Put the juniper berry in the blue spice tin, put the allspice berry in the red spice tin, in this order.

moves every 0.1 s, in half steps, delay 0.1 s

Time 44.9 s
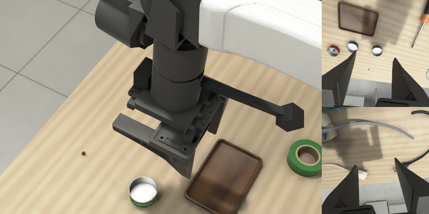C553 R560643466502600498450499414075 L514631331502600500451501413075

hold
L498510516499500502500
L491526539499500504460
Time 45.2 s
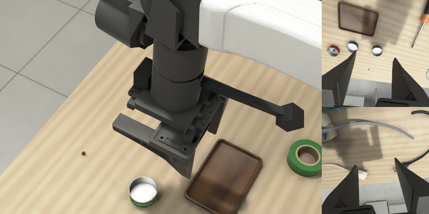C553 R560643466502600498450499414075 L514632332502600500451501413075

L485538569502500509460
L483544591505500514460
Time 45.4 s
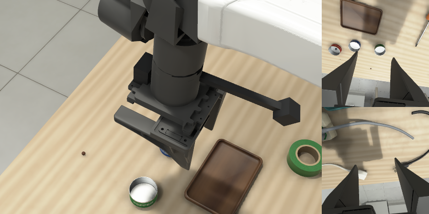C553 R560643466502600498450499414075 L513634336500600500451500413058

L484548602506500514470
L486552602506500514500
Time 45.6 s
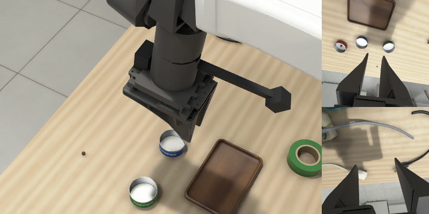C553 R560643466502600498450499414075 L512638345495600503450500413018

L484550602506500514500
L486546604506500516500
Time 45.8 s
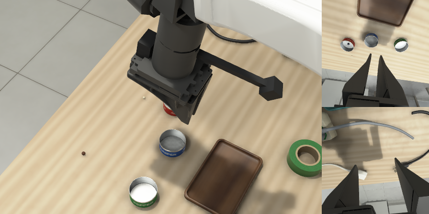C553 R560643466502600498450499414075 L511644357490599505450500413017

L484548603506500516500
L483552599508500517500
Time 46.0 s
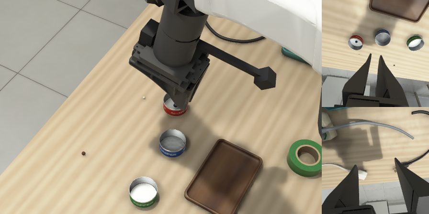C553 R560643466502600498450499414075 L510647364487599506450499413017

L486560581
L495570557502500509500
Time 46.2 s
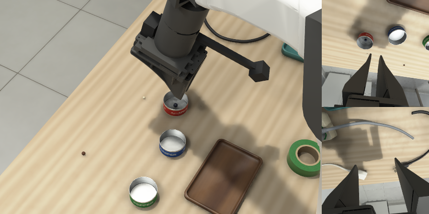C553 R560643466502600498450499414075 L509652373482598509450499413017

L499566533
L502554517
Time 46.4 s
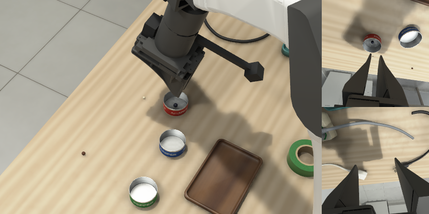C553 R560643466502600498450499414075 L509658377480598509450498413017

L503540505
hold
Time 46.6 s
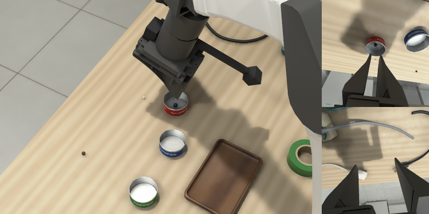C553 R560643466502600498450499414075 L508662379479597510450499413017

L502520499
hold
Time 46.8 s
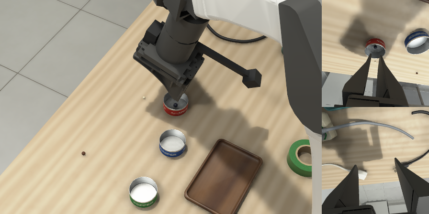C553 R560643466502600498450499414075 L509663379480597510450499413017

hold
L500522500498498499500
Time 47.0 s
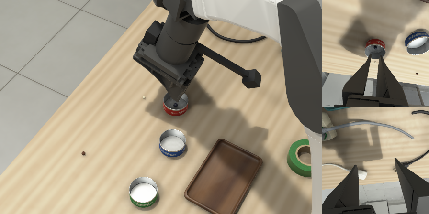C553 R560643466502600498450499414075 L509663379480597510450498413017

L498538501501498498500
L498546501501498498500
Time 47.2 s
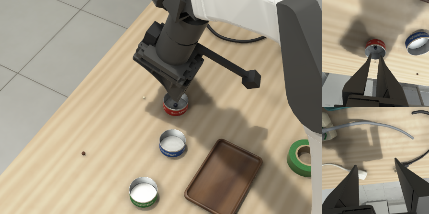C553 R560643466502600498450499414075 L508664379480597510450499413017

L499546502
L498538499
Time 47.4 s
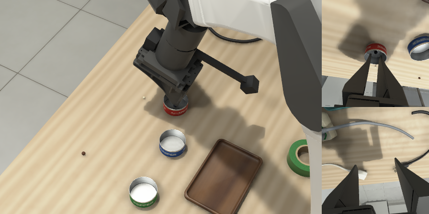C553 R560643466502600498450499414075 L508669379480597511450499413017

L498532499
L499526498
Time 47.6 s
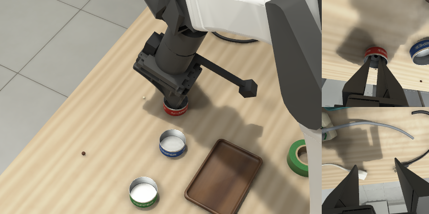C553 R560643466502600498450499414075 L508670379480597511450499413017

hold
L501516496
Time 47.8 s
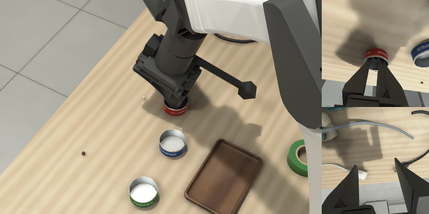C553 R560643466502600498450499414075 L508671379480597511450499413017

L501516496499498498490
hold
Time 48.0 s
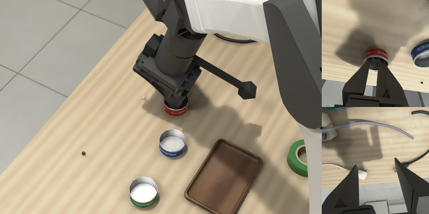C553 R560643466502600498450499414075 L508671379480597511451499413017

hold
hold
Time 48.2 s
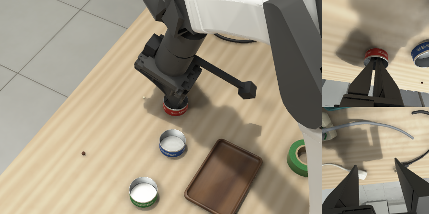C553 R560643466502600498450499414075 L508671379480597511451500413007

L499510496
L496480499501498498500
L492446498504498501500
L493418488504500501500
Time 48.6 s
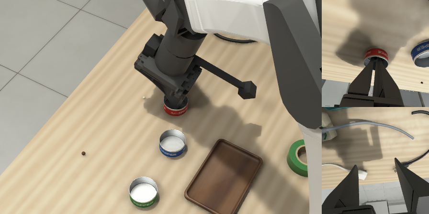C553 R560643466502600498450499414075 L508670379480597511451499413007

L496410470504502499500
L496430441503502497500
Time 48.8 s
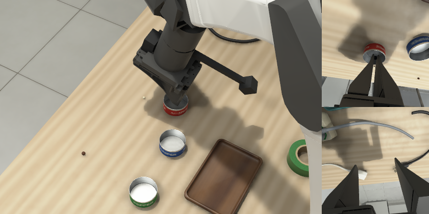C553 R560643466502600498450499414075 L508665378481598510451499413007

L496464416503500497500
L500498409501500496500
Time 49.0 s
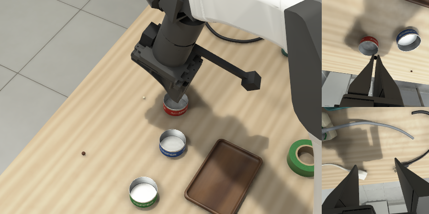C553 R560643466502600498450499414075 L507659373481598510450500413007

L503520422498500493500
L503536453498502493500
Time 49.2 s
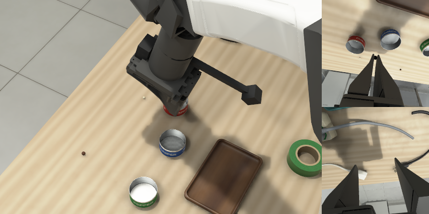C553 R560643466502600498450499414075 L507658364482598510451500413007

L500540477499502496500
L500526492501500498500
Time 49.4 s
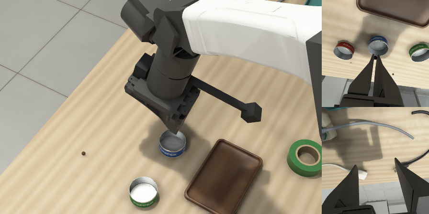C553 R560643466502600498450499414075 L507662358485599508451500413007

hold
L501508498501500498500
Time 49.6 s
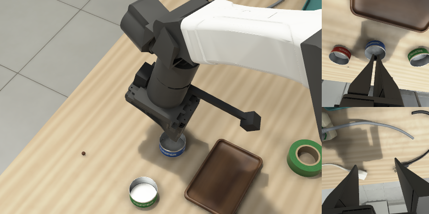C553 R560643466502600498450499414075 L507664357485599508450500413007

L501508498
L501512498
L498522499
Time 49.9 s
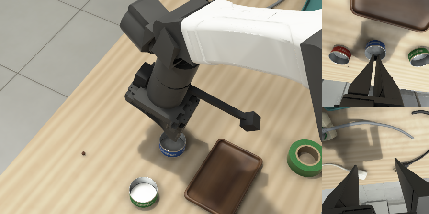C553 R560643466502600498450499414075 L507664357485599508450500413007

L498532499
L501536498
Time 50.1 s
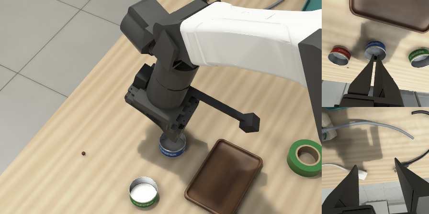C553 R560643466502600498450499414075 L507665358485599508451500413007

L503536497501500498500
L501530496
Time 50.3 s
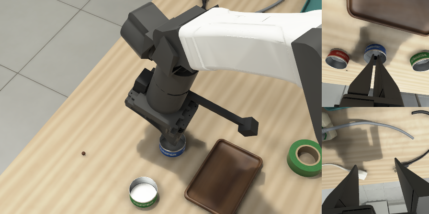C553 R560643466502600498450499414075 L507668357485598508451500413007

L499524498501500498510
hold
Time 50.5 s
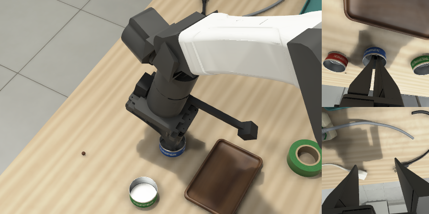C553 R560643466502600498450499414075 L506670357485598509451500413017

hold
hold
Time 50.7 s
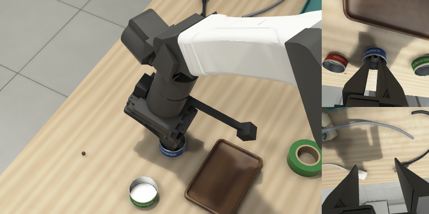C553 R560643466502600498450499414075 L506670358484598509451500413017

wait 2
L498482499502500499500
L493450502504500501500
L487424503506500502500
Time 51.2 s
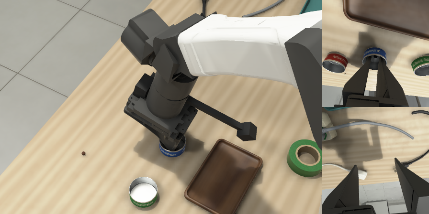C553 R560643466502600498450499414075 L506670357485598509451500413017

L474416503506502502500
L449438498502502499500
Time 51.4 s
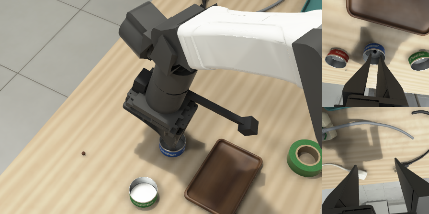C553 R560643466502600498450499414075 L506665357486599508451500413017

L427468492500500494500
L411496490498500491500
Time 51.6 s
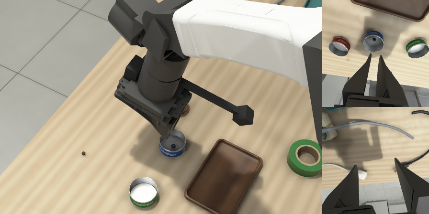C553 R560643466502600498450499414075 L500657357485598510450501413017

L410510490496500491500
L411510492496500491500
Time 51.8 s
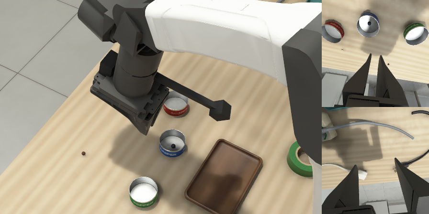C553 R560643466502600498450499414075 L493656357487599509451502413017

L415508493498500491500
L421514493498502491500
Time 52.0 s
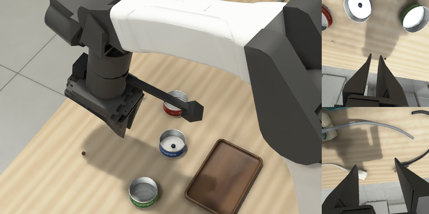C553 R560643466502600498450499414075 L482657356489599508451502413017

L430526491
L452548495498500493500
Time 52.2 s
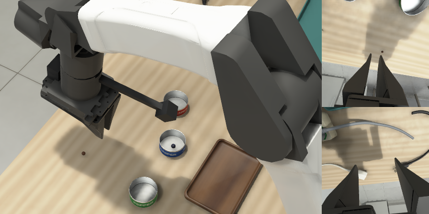C553 R560643466502600498450499414075 L476658356491599508451502413017

L474564495498500493500
L488560497
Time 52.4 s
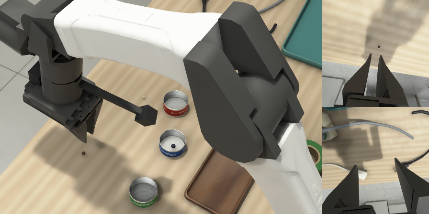C553 R560643466502600498450499414075 L471663355493600506451502413017

L492546498
L499532498501500496500
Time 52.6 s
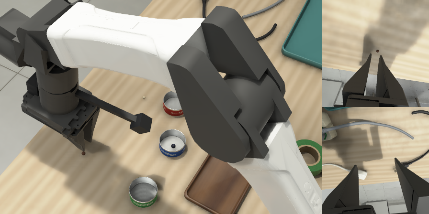C553 R560643466502600498450499414075 L469667355493600506451502413017

hold
hold
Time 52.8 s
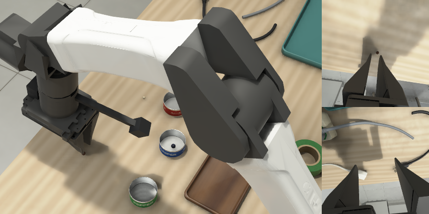C553 R560643466502600498450499414075 L469668355493600507451502413017

hold
L496526491
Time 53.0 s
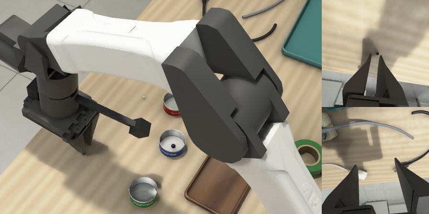C553 R560643466502600498450499414075 L469668355493600507451502413017

L493536488499500498500
L495538488
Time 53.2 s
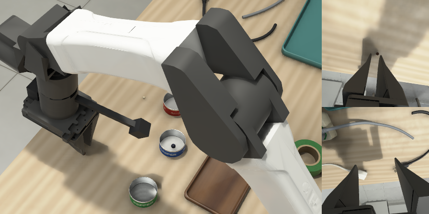C553 R560643466502600498450499414075 L469669355493600507451502413017

L498530493
L500522494499502498500
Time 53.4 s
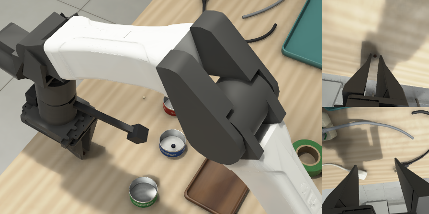C553 R560643466502600498450499414075 L468671354493600506451502413017

L500522494499502498490
hold
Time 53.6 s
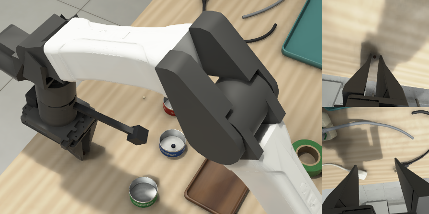C553 R560643466502600498450499414075 L468671354493600506451502413016

hold
L501522496499500498497
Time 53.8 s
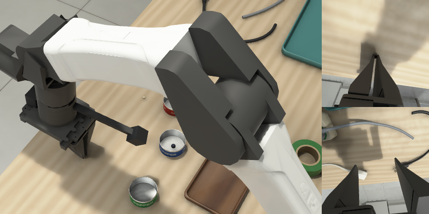C553 R560643466502600498450499414075 L468671354493600506451502413005

L501516496
L496488499502500501500
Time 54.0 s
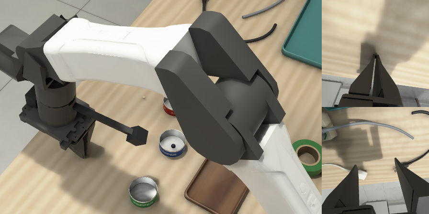C553 R560643466502600498450499414075 L468671354493600506451502413004

L495454503503500503508
L505422512503500505500
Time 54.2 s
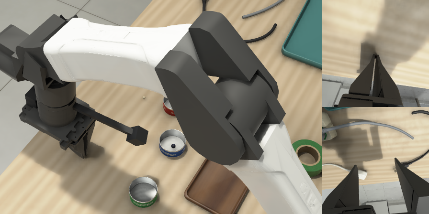C553 R560643466502600498450499414075 L468671354493600506451502413004

L519404522504500507500
L542420536504500509500
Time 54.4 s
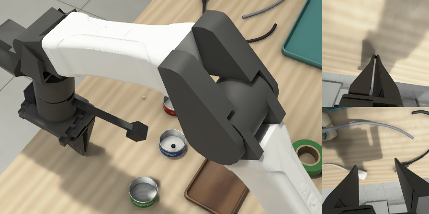C553 R560643466502600498450499414075 L469667354494600506451502413005

L561450550503502511500
L578474555502502509500
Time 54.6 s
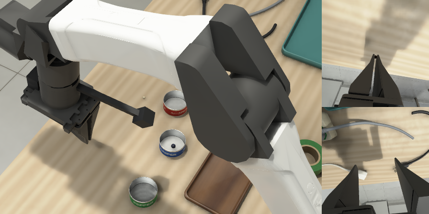C553 R560643466502600498450499414075 L472660357492599506451502413005

L584484550502500507500
L582490548502498507500
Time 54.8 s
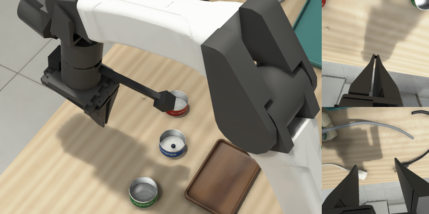C553 R560643466502600498450499414075 L482657364489599508450501414005

L581492545502498509500
L580494547
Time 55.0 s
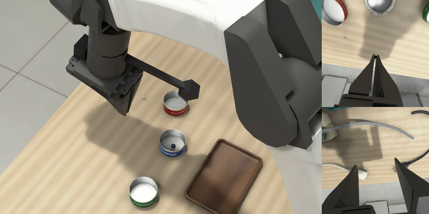C553 R560643466502600498450499414075 L490657368488599508450501413005

L578494549502500509500
L567504543
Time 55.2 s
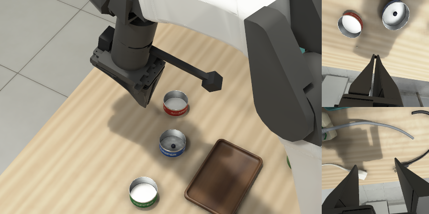C553 R560643466502600498450499414075 L496658372487599508450500413005

L554516531502500507500
L533530517501498504500
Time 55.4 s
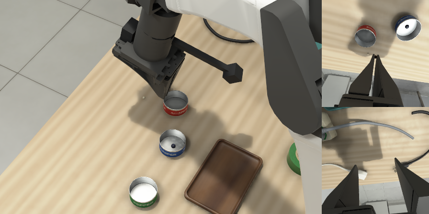C553 R560643466502600498450499414075 L503659376485599508450499414005

L517536505499498502500
L506524502
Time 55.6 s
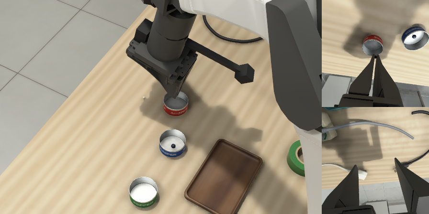C553 R560643466502600498450499414075 L507663378485599507450499413005

L501514502499500502500
hold
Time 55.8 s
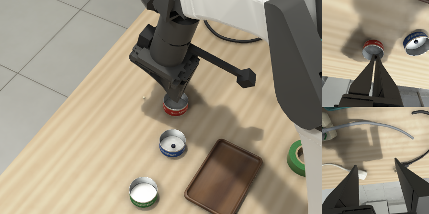C553 R560643466502600498450499414075 L508664378485599508450499413005

hold
L505520505
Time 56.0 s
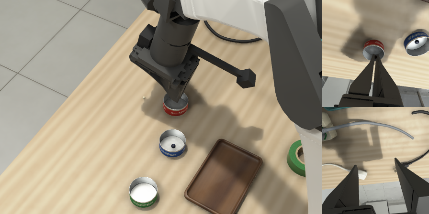C553 R560643466502600498450499414075 L508664378485599508450499413005

L508534508
L507540506
